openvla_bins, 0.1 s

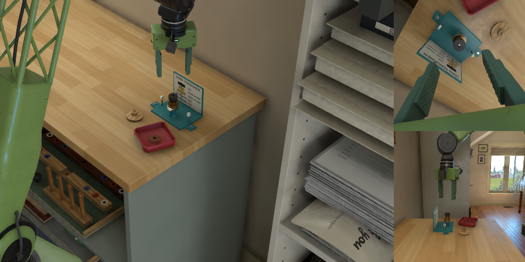R -62 -156 1741, -3 77 64, -98 11 -17, 65. Camera 1130, 3 -77 -63

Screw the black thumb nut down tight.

done
